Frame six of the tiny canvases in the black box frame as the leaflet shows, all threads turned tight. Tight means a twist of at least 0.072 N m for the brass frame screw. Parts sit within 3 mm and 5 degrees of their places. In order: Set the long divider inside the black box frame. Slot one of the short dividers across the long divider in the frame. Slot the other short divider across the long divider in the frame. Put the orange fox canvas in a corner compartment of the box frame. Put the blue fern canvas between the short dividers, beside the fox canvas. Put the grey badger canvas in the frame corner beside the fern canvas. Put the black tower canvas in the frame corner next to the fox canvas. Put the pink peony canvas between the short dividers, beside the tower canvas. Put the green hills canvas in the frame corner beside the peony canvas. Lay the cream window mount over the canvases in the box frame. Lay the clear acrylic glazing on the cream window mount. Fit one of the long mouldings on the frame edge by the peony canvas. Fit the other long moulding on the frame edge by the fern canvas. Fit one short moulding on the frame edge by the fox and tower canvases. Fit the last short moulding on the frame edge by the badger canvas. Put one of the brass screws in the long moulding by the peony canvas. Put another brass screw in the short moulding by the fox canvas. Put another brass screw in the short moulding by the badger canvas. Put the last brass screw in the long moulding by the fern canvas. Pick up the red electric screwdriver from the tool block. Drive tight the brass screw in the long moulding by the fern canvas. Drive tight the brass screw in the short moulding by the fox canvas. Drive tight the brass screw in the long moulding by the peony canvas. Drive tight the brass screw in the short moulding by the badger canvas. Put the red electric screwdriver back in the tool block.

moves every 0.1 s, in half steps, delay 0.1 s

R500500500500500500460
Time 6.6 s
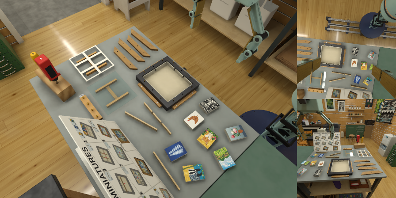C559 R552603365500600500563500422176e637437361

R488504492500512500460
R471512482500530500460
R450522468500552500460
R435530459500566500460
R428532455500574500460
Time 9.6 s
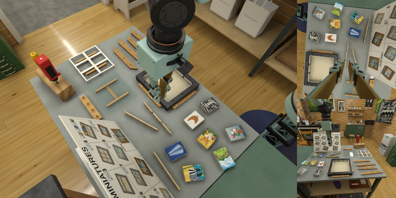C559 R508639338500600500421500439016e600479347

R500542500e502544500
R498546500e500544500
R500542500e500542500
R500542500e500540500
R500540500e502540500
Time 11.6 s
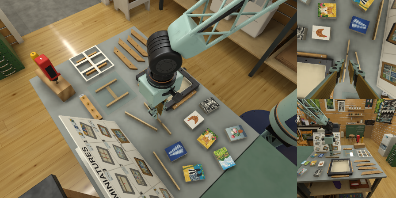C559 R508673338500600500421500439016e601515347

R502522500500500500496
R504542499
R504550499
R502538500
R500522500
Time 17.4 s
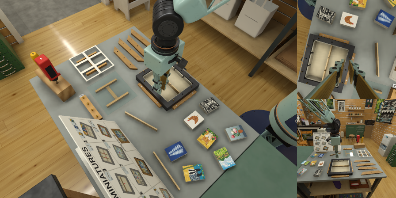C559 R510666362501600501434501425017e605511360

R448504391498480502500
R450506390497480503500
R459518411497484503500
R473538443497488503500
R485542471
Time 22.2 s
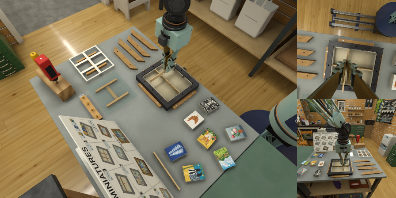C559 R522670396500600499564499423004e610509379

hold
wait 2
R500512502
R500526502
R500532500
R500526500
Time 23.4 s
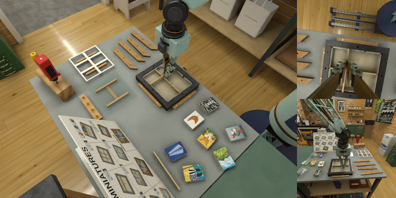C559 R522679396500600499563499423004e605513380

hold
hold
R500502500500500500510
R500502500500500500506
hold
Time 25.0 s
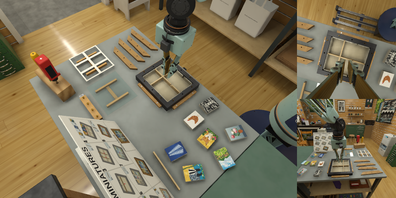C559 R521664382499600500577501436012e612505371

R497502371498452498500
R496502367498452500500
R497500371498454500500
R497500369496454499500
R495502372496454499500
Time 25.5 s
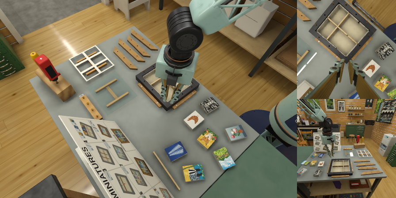C559 R521664348500600502596501474017e612505352

R497502371496452499500
R497500369496452501500
R497500371496454501500
R497502371496454501500
R495500372496454499500
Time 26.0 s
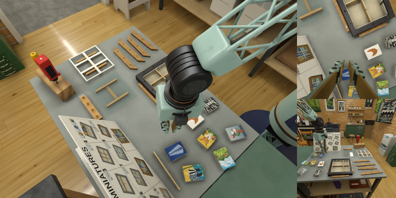C559 R520664314500600501599500516017e611508334

R495504372496454499500
R497510378496456501500
R498526402496464501500
R498548439496478501500
R498548474496490501500
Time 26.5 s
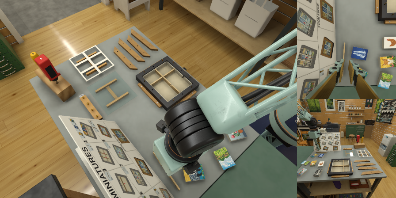C559 R519666283500600502585499553017e609514317

R498528492
hold
hold
hold
R503522495498500500496
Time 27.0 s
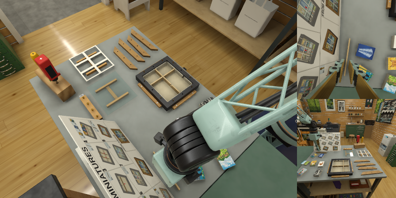C559 R519673280500600500582500557017e607517315

R504542491
R503550493
R502536498
R500518500
hold
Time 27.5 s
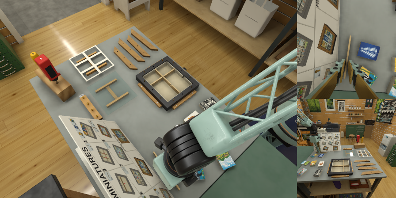C559 R520681278500600500582500557013e604521313

hold
R500500500500500500487
hold
hold
hold
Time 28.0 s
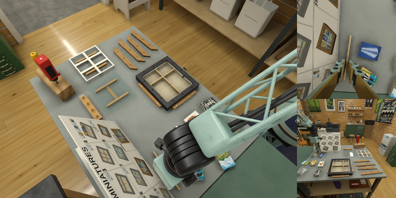C559 R520682278500600500582500557008e603521313

hold
hold
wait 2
R500468500
R500434502500502500500
R501408514500506500500
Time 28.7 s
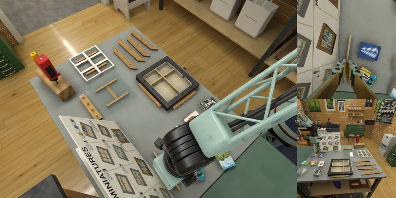C559 R519681278500600500582500557004e604521313

R501414533500514500500
R501436569502530498500
R503460604502544498500
R502486625499552496500
R503496631500554498500
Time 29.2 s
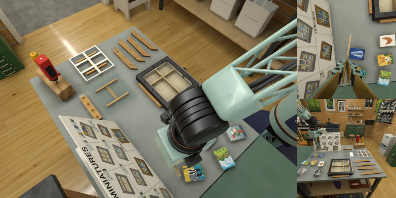C559 R520662291499600500592501539004e612509323

R503500631502556498500
R503502629504556499500
R503500629504556499500
R505500630504556499500
R505500630503556497500
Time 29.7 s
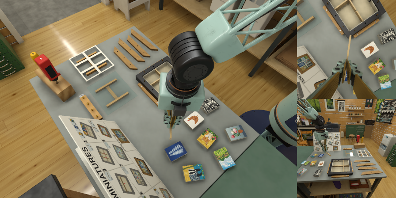C559 R521661325499600498599500489004e614505342

R503502629503556497500
R503502629503556497500
R503502629506554499500
R504508624506552499500
R503518614504548499500
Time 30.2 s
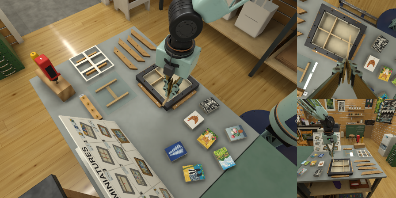C559 R522661359500600498582499442004e614503360

R502538582504534501500
R500550545504518501500
R499540515506508501500
hold
R502500498
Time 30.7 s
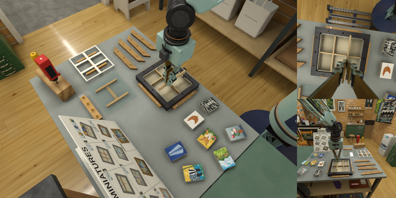C559 R522670377500600499563499423004e610507369

hold
hold
hold
hold
R498514500
R498526500
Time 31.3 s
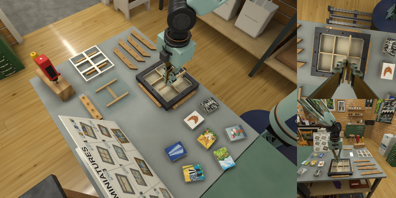C559 R522670377500600500563500423004e610507368

R498532500
R500526500
R500522500
R500522500
R500522500
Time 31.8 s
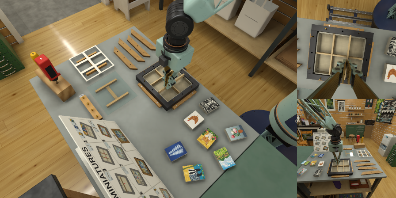C559 R522677377500600500563500423004e606510369

R500522500
R500514500
hold
hold
R500502500500500500510
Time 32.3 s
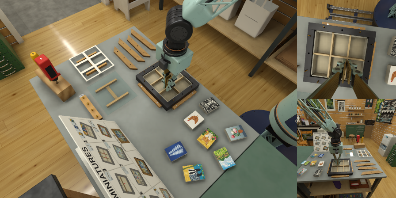C559 R522681377500600500563500423004e604512369

R500502500500500500506
hold
hold
R500484498
R500454498
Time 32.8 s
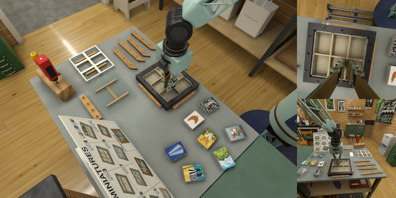C559 R522681377500600500563500423012e604512369

R509432486
R523428464500498498500
R541446437500496498540
R555472416500496498540
R564494403500496498540
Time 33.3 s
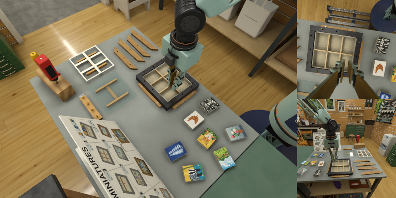C559 R528666368499600500565500424015e614503364

R567502397500496498540
R569498396498496498533
R569498396497496497500
R567500399497496497500
R567502399497496497500
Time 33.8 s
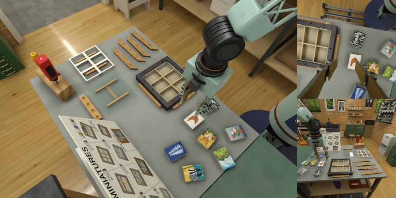C559 R545666341499600501567501426068e625495350

R565502399497496497500
R564506401497496497500
R552520421497496497500
R536540449
R517542474495498497500
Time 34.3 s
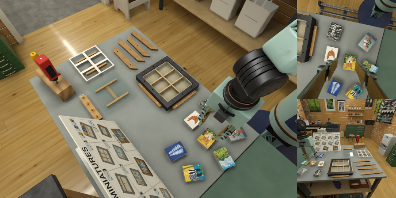C559 R561668318499600502570502428068e633492337

R506526490
hold
hold
hold
hold
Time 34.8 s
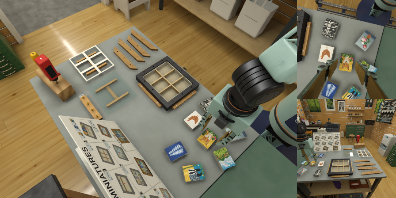C559 R562673316500600500570500429068e630494335

R500520500500500500496
R498538500
R498544498
R500532500
R500516500
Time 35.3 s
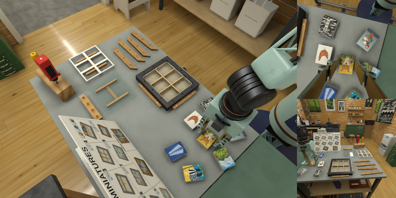C559 R562679316501600500570500429064e626497334

R500506500
R502500500
R502500500500500500485
hold
hold
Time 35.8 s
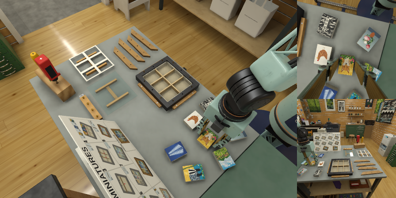C559 R562681316500600500570500429062e624498333

hold
hold
hold
R500502500500500500493
hold
R500500500500500500504
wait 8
R500468500
R497432505
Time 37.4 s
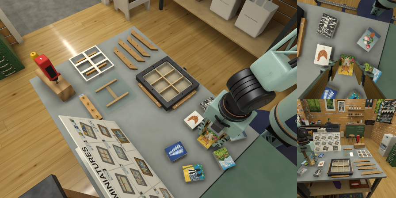C559 R562681316500600500570500429053e624498333

R488408519500502500500
R472418539
R450446569499504496500
R433474595500504498500
R423494610500506500500
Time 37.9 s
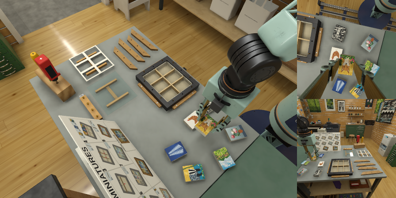C559 R555662326500600499569499427053e634491341

R423498612502506502500
R423502612505506503500
R421504612505504503500
R423504612505504503500
R427510605505506503500
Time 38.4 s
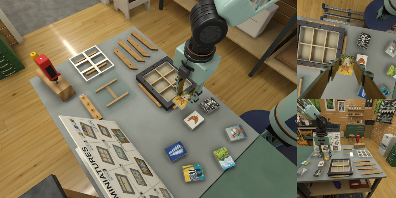C559 R535662354501600498566498425053e622497356

R446530578
R468546548
R486540522
R495516507
hold
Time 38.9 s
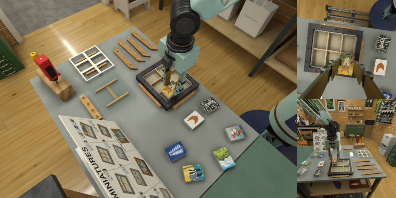C559 R525669369501600499564499423053e612505364

hold
hold
R500512500
R500522500
R498528500
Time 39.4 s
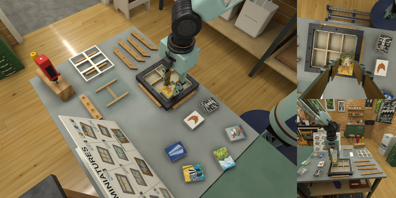C559 R525670369500600500564500423053e612505364

R500524500
R500520500
R500518500
R500512500
hold
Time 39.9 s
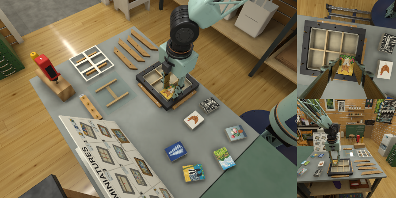C559 R525676369500600500564500423053e608508364

hold
R500502500500500500510
R500502500500500500505
hold
hold
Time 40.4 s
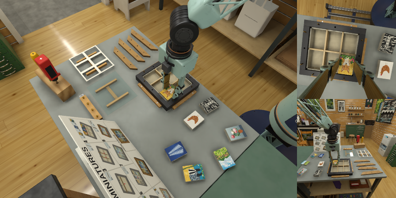C559 R525676369500600500564500423061e608508364

R501484496
R500456492500502500500
R501442467500504500500
R502456428500506500500
R502480393500510500509
